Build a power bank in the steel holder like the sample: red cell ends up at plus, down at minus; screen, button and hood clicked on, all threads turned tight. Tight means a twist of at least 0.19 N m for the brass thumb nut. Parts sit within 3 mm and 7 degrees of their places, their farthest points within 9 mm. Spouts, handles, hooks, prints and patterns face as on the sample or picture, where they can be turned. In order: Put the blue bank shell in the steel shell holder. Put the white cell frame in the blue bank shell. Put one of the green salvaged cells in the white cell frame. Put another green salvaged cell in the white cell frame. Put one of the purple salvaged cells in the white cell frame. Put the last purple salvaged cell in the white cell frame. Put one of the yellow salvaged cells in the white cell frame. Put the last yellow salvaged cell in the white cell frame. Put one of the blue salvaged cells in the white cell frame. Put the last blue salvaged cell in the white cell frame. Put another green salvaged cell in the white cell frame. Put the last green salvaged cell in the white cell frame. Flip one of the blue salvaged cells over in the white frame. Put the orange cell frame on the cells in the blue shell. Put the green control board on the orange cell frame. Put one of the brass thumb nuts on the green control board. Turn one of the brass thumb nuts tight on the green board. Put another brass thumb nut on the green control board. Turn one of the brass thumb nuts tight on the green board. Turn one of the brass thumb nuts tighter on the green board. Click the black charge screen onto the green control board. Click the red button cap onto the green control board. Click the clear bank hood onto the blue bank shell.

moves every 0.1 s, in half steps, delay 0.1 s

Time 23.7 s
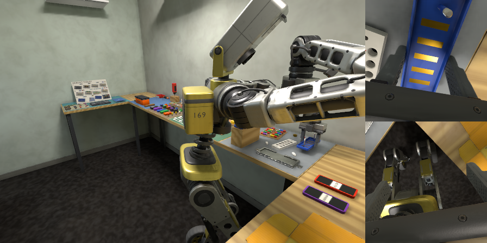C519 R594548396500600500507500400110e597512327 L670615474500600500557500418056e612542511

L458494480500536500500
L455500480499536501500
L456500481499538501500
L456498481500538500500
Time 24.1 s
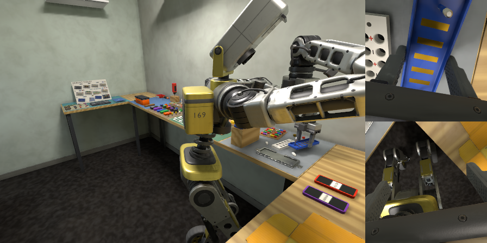C519 R594548396500600500507500400110e597512327 L661614470500600500532500405056e610539517

L456500481500538500500
L456500481500538500500e497486508
L458500483501536501500e496486510
L456498481501536501500
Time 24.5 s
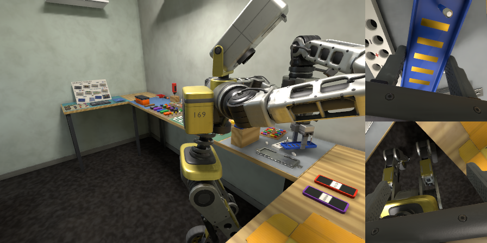C519 R595548396500600500507500400110e597512327 L651614466501600500503500400056e609537520

L456500481500536500500
L458498480500538500500
L456500481499538501500
L456500481499536501500
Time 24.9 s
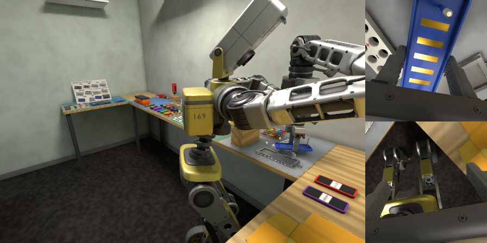C519 R594548396500600500507500400110e597513327 L641614462500600500474500403056e608536522

L458500483500536500500
L456498481500538500500
L456498481500538500500
L456500481500536500500
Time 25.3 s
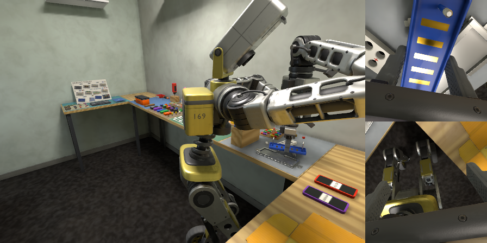C519 R594548396500600500507500400110e597513327 L632614458500600500448500415056e608536523

L458500480501536501500
L458500480501536501500
L460502483499534501500
L469512489499526501500
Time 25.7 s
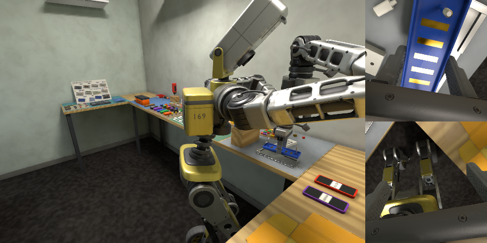C519 R594548396500600500507500400110e597513327 L622614454500600500427500432056e608536521

L482520493500516500500
L490514496500508500500
hold
L500500500
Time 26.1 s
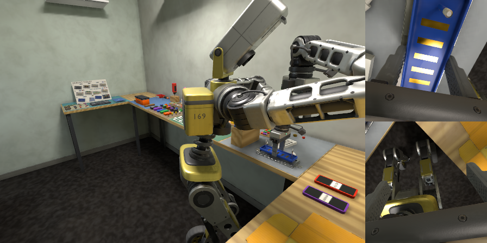C519 R594548396500600500507500400110e597513327 L618617453500600500419500441056e609537520

hold
hold
L503508500
L503516500
L500516500
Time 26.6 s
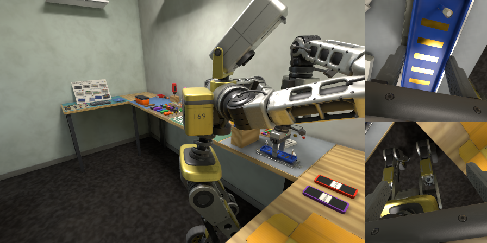C519 R594548396500600500507500400110e597513327 L619618453500600500420500440056e609538520

L499512501
hold
L499506501501500501500
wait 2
L500504503
L501502504
L499502504
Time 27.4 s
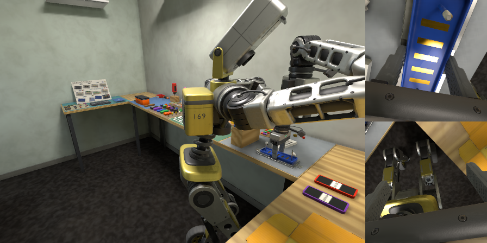C519 R594548396500600500507500400110e597513327 L619619453500600499420500440056e609539520

L496502504
L496502501
L497502497
L500500494
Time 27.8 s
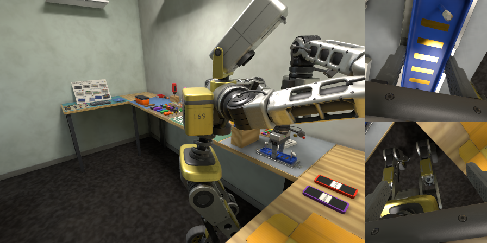C519 R594548396500600500507500400110e597513327 L618620453500600500420500440056e609539520

L503500494
L504500499
L506500500
L504502501
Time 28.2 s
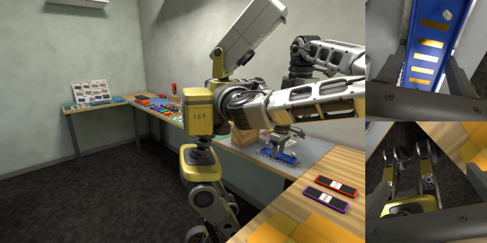C519 R594548396500600500507500400110e597513327 L619620453500600500420500440056e609539519

L501504501
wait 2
L500502500
hold
L500502500499500499490
L500502500500500500500
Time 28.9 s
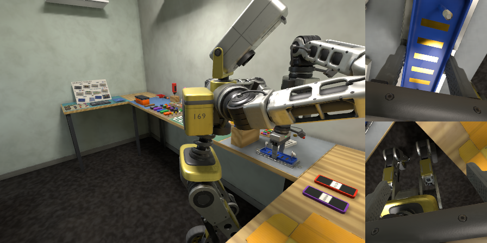C519 R594548396500600500507500400110e597513327 L619620453500600500420500440056e609540519

L499504501501500501510
L499502501501500501500
hold
hold
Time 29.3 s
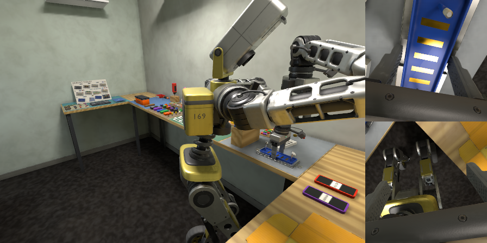C519 R594548396500600500507500400110e597513327 L619620453499600501420500440066e609540519

L501498499
L500484500
L503468503500496500500
L510462513500484500500
L517466523501474499500
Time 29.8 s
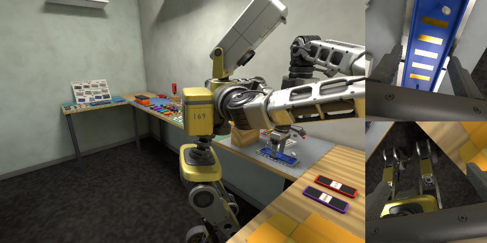C519 R594548396500600500507500400110e597513327 L619617453499600501420500439066e609538520

L520480526500468500500
L522492528500464500500
L522498528500464500500
L522500528500464500500
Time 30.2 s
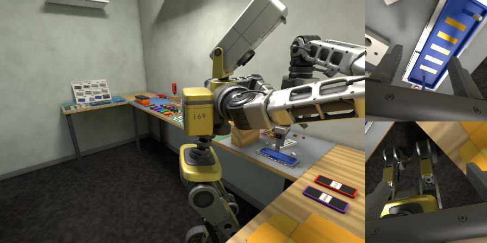C519 R594548396500600500507500400110e597513327 L623612459499600501437500423066e607535525

L522500528500464500500
L522500528501464499500
L522500528501464499500e490494516
L522500528500466500500e490496516
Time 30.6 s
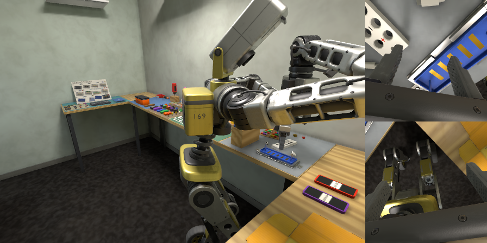C519 R594548396500600500507500400110e597513327 L628612465499600501460500408066e604536529

L522500528500466500500e489496517
L522500528500464500500
L522500528500464497500
L524498530500464497500
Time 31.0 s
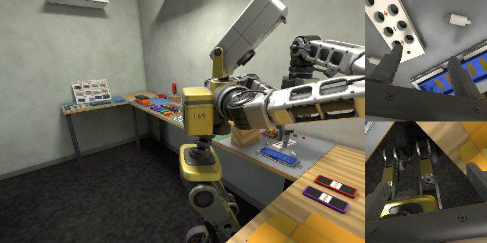C519 R594548396500600500507500400110e597513327 L633612471499600500486500401066e602535532

L522500528500464500500
L522500528500464500500
L522500528500466500500
L522500528500466500500
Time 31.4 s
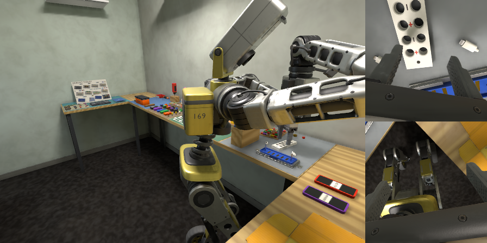C519 R594548396500600500507500400110e597513327 L638612477500600500514500401066e600536534

L521500527500464500500
L521502527501466499500
L517512520501476499500
L508520511500486500500
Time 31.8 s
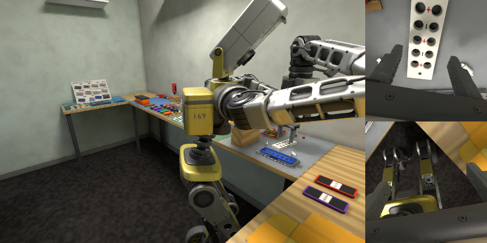C519 R594548396500600500507500400110e597513327 L643612483500600500540500408066e599536536

L503514506
L501504501
hold
hold
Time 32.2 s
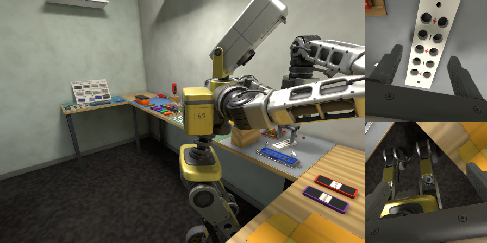C519 R594548396500600500507500400110e597513327 L645614485500600500546500411066e599537536

L501512499
L501524499
L500526500500498500500
L500522500
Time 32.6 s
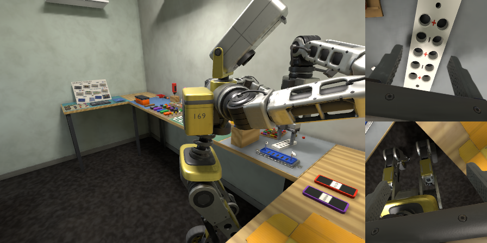C519 R594548396500600500507500400110e597513327 L645618485500600500546500411066e599539535

L500514500
hold
hold
L500498500500500500460
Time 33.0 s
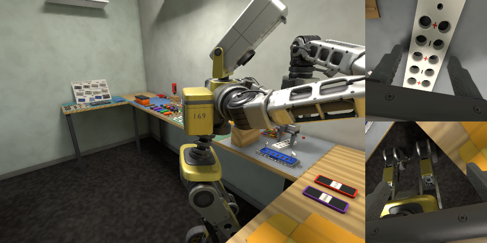C519 R594548396500600500507500400110e597513327 L645620485500600500546500411066e600540535

L500498500500500500460
L500500500499500499460
L500500500499500499490
L500498500500500500490
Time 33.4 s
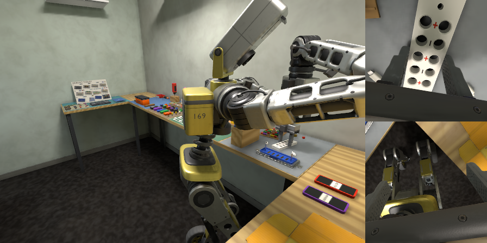C519 R594548396500600500507500400110e597513327 L645620485500600500546500411047e599540535

L500482500500500500490
L499462499500502500500e499474504
L493440490500512500500
L487428482500524500500
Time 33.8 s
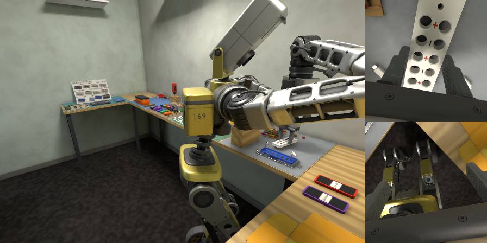C519 R594548396500600500507500400110e597513327 L644615484500600500545500411047e599538536

L482438476500532500500
L476460473501534501500
L476476470501536501500
L478484469500536500500
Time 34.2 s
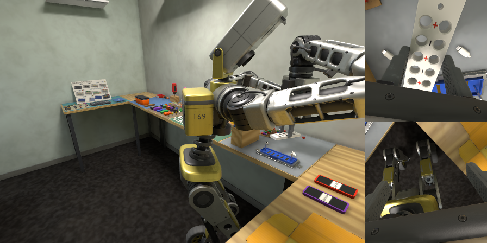C519 R594548396500600500507500400110e597513327 L640603479500600500522500402047e599532536

L476490470500536500500
L478494472500536500500
L478496472500536500500
L476496470500536500500
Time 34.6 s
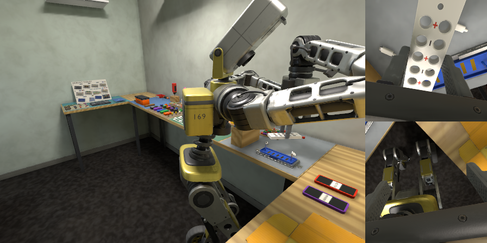C519 R594548396500600500507500400110e597513327 L635601473500600500494500400047e600531534

L476498470500536500500
L479498470499536501500
L479498470499536501500
L478496472500536500500e510492484
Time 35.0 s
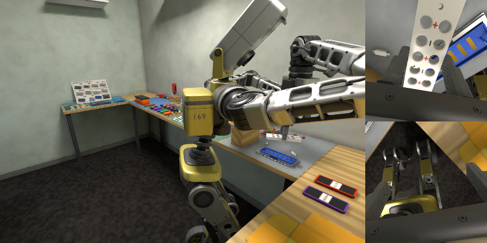C519 R594548396500600500507500400110e597513327 L630600466500600500467500406047e602531532

L476496470500536500500e510488484
L476496470500536500500
L476498470500536500500
L478498472500536500500
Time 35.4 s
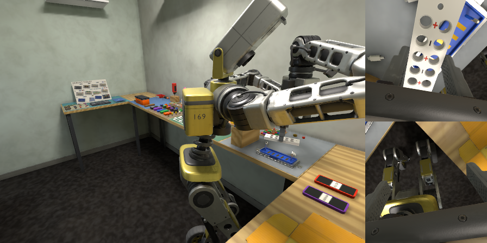C519 R594548396500600500507500400110e597513327 L624600460500600500442500419047e604529528

L478498472500536500500
L479502473500534500500
L483510480500526500500
L490516487500516500500
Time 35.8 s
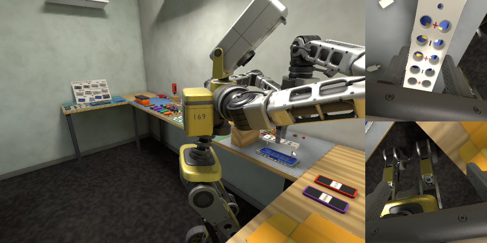C519 R594548396500600500507500400110e597513327 L620600454500600500423500437047e607529523

L496512496
hold
L500500500
hold
L500502500
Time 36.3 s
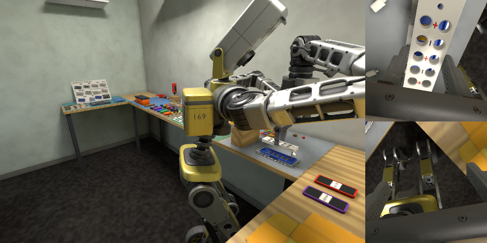C519 R594548396500600500507500400110e597513327 L619602453500600500420500440047e608531522

L500506500
L500512500
L500512500
L500508500
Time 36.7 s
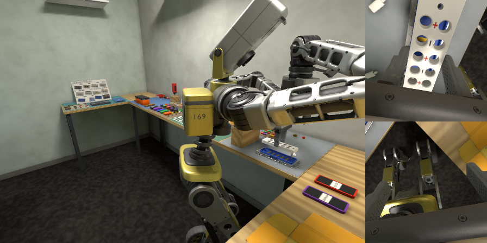C519 R594548396500600500507500400110e597513327 L619604453500600500420500440047e608531522

L500504500
hold
hold
hold
L500506500
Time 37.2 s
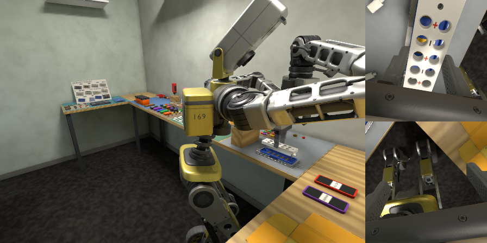C519 R594548396500600500507500400110e597513327 L619605453500600500420500440047e608532522

L500514500
L500516500
L500512500
hold
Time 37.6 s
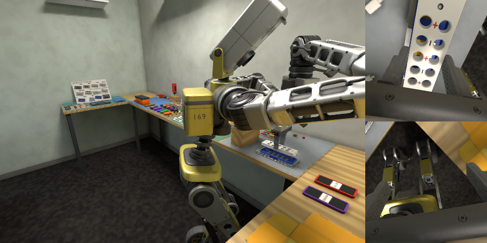C519 R594548396500600500507500400110e597513327 L619608453500600500420500440047e608533521

hold
hold
L500510500
L500520500
L500530500
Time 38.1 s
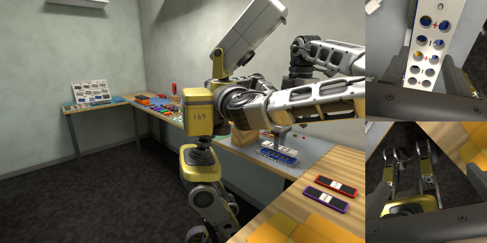C519 R594548396500600500507500400110e597513327 L619609453500600500420500440047e608534521

L500536500
L500532500
L500522500500500500510
L500512500
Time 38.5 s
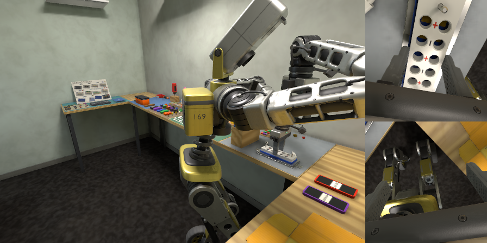C519 R594548396500600500507500400110e597513327 L619616453500600500420500440047e609538520

hold
hold
L500496500
L503480503
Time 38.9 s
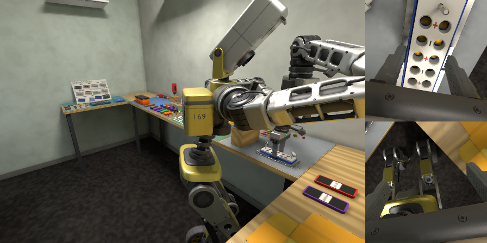C519 R594548396500600500507500400110e597513327 L619617453500600500420500440057e609539520

L510466510497500497467
L532470536489498491500
L556482565482496484500e450484580
L567492582476496479500
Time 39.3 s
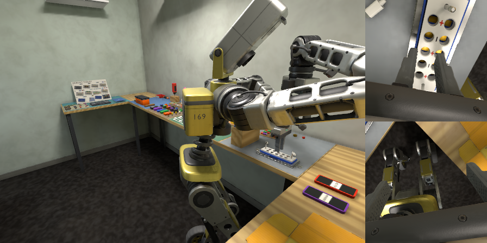C519 R594548396500600500507500400110e597513327 L622612456503600497420500440024e606537526

L567496585475496477500
L560500589476494479500
L556498594476494479500
L546498598475494477500
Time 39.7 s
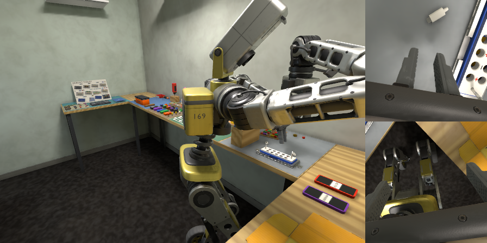C519 R594548396500600500507500400110e597513327 L637611475519596479423501436024e590537545

L536498599475494477500
L525498602475496477500
L518498603475496477500
L511498605476496479500
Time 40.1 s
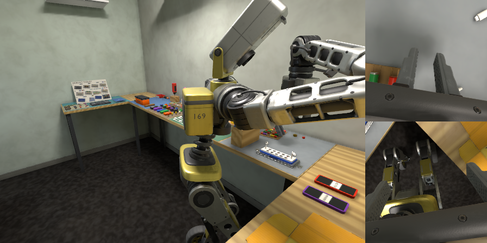C519 R594548396500600500507500400110e597513327 L645610496535585462426501433024e570540557

L507500600477496480500
L505508574485496484500
L504518541493498490500
L501514516
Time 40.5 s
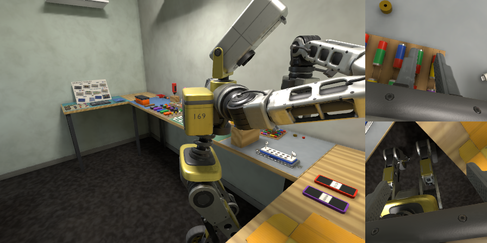C519 R594548396500600500507500400110e597513327 L647611517548572450428500430024e557543561

L500504503499500499500
hold
hold
hold
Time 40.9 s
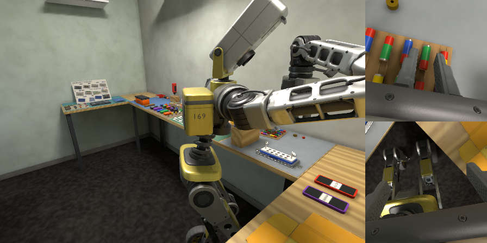C519 R594548396500600500507500400110e597513327 L648613519550570450429500430024e556543561

hold
L500500497
hold
L500500497
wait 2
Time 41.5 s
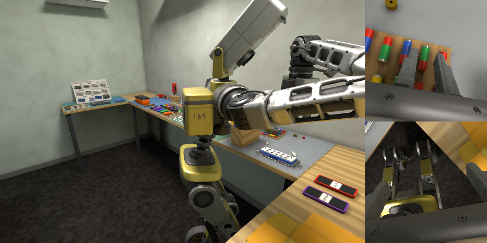C519 R594548396500600500507500400110e597513327 L648613519550570449429500430024e556543561

hold
L500514500500502500500
L499528499
L499530499500502500500
L499526501
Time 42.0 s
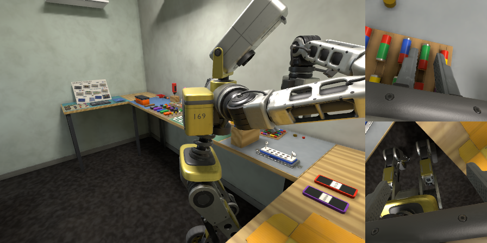C519 R594548396500600500507500400110e597513327 L647616518549570449428500431024e558544561

hold
L500504500
hold
L500500500500500500476
hold
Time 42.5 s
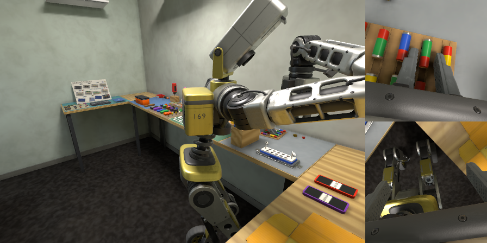C519 R594548396500600500507500400110e597513327 L647619519549570449428500431024e558546561

hold
hold
L500490500
L500474500
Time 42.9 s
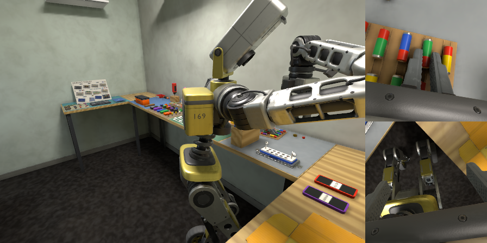C519 R594548396500600500507500400110e597513327 L647619519549570449428500431012e558546561

L500448500
L500420500
L494414489504500507500
L485428470510496518500
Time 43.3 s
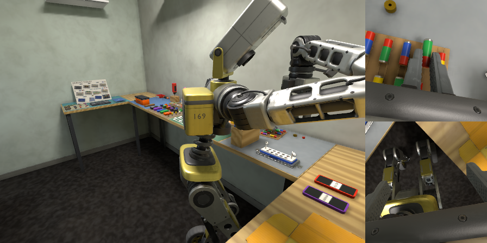C519 R594548396500600500507500400110e597513327 L647608519549570449428500431012e555542562

L479454459517494526500e514478500
L475480457520494528500e531480497
L475498455520492531500
L472504455520492531500
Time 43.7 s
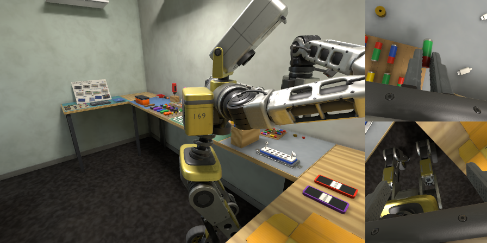C519 R594548396500600500507500400110e597513327 L643597511538583459430497429012e557537562

L472504455518492530500
L472504455520492528500
L472504452521492530500
L472502452520492531500
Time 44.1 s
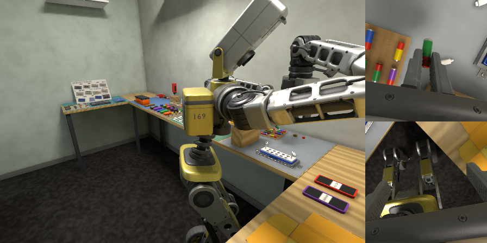C519 R594548396500600500507500400110e597513327 L637598501520595475436493424012e569535558

L472500455518494530500
L472500455518494530500
L469500455521492530500
L469500455521492530500
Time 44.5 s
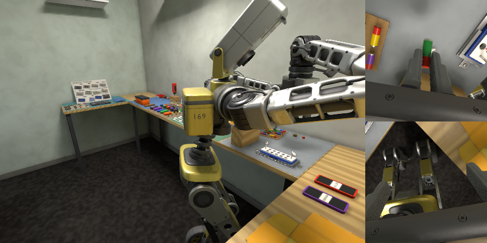C519 R594548396500600500507500400110e597513327 L630598491499600491442491419012e584533550

L472500455520494528500
L472498452518494530500
L472498452518492530500
L471498453520492528500e551498432
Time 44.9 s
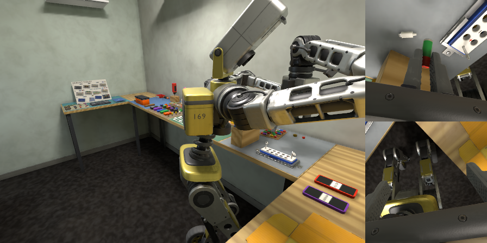C519 R594548396500600500507500400110e597513327 L624598481476597506448493415012e598531537

L471498453520494528500e546500432
L471496453518494530500e543504427
L472496452518492530500e536512431
L473494453520492528500
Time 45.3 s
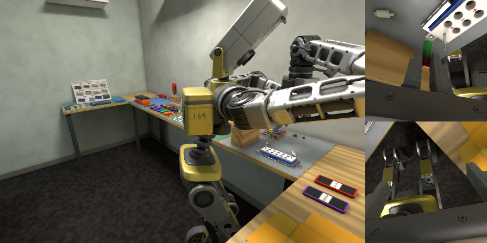C519 R594548396500600500507500400110e597513327 L617597471455587518454495411012e608531522

L473510456518494527500
L478538463515494524500
L486552474510496516500e514526446
L494550489e507510468
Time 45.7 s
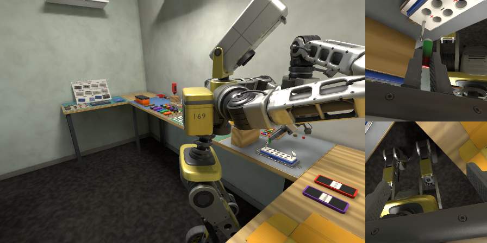C519 R594548396500600500507500400110e597513327 L611600461437573527460499409012e613538507

L500532497500500500500
L500514500
hold
hold
